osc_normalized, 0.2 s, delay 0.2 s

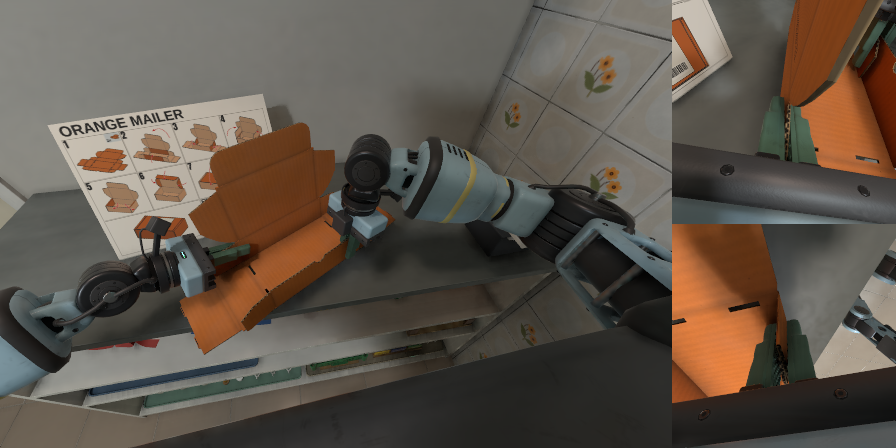R 468 -106 67, -7 15 -99, -88 -47 -1, 8. L 503 108 87, 44 -83 -34, -88 -48 3, 2. Base. Head -12 48. Camera 162 -16 506, 65 -14 -75, -21 -98 0

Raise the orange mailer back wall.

[-0.022, 0.041, -0.002, 0.002, 0.010, -0.101, 0.86, 0.064, 0.026, -0.010, 0.008, 0.003, -0.099, 0.98, 0.000, 0.000, 0.000, 0.000, 0.000]
